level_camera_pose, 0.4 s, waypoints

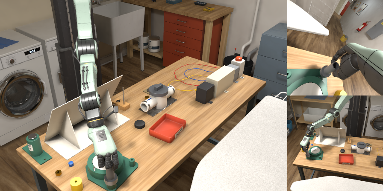R -145 838 833, -1 100 -2, 41 -1 -91, 9, tips 8 37 148, 32 74 150, 8 54 84, -13 50 75. Base. Camera 1819, -1 53 85, 100 1 0
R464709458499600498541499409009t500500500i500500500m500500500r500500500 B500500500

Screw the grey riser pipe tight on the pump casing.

R464709458499600498541499409000t516506498i490494498m500500499
